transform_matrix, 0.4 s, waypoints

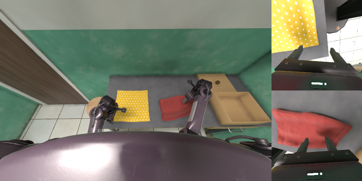R 451 -424 90, -3 6 -100, 40 -91 -6, 57. L 314 158 103, -7 2 -100, -96 25 7, 96. Base. Head 0 58. Camera 123 -1 772, 53 0 -85, 0 -100 0
right matrix: 0.914 0.405 -0.030 0.451 0.406 -0.912 0.057 -0.424 -0.005 -0.064 -0.998 0.090; gripper: 0.057
left matrix: -0.252 -0.965 -0.071 0.314 -0.968 0.252 0.020 0.158 -0.001 0.074 -0.997 0.103; gripper: 0.096
base: 0.000 0.000 0.000
head: 0.000 1.013

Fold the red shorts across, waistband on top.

right matrix: 1.000 0.004 -0.001 0.465 0.004 -0.999 0.053 -0.510 0.000 -0.053 -0.999 0.072; gripper: 0.054
left matrix: -0.252 -0.965 -0.072 0.314 -0.968 0.252 0.019 0.157 0.000 0.074 -0.997 0.103
